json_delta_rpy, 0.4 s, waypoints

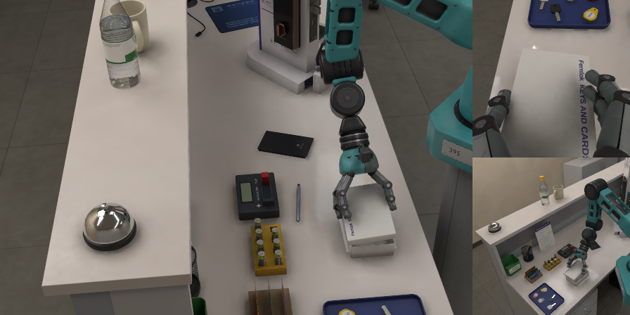R 383 -81 836, 43 55 -71, 78 -62 -1, 82, tips 0 -53 122, 19 44 123, 0 43 124, -19 53 122. Camera 1356 502 1894, -56 -54 -63, -66 75 -5

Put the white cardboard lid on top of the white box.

{"arm": {"position": {"x": -0.1, "y": -0.9, "z": -17.1}, "rotation": {"roll": -0.1, "pitch": 0.0, "yaw": 0.0}, "grip": 0.64, "thumb": {"thumb_x": 0.0, "thumb_y": 5.6, "thumb_z": 0.8}, "index": {"index_x": 0.0, "index_y": -0.3, "index_z": 0.0}, "middle": {"middle_x": 0.0, "middle_y": -0.3, "middle_z": 0.0}, "ring": {"ring_x": 0.0, "ring_y": -10.5, "ring_z": 1.3}}}
